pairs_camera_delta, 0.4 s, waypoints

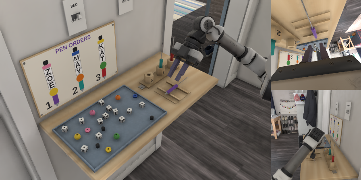R 149 -54 979, -49 87 7, 71 45 -55, 26. Camera 670, -1 -76 -65

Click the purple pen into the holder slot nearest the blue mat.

position x=+10 y=+39 z=+38 rotation rx=+0.0 ry=-0.7 rz=-0.5
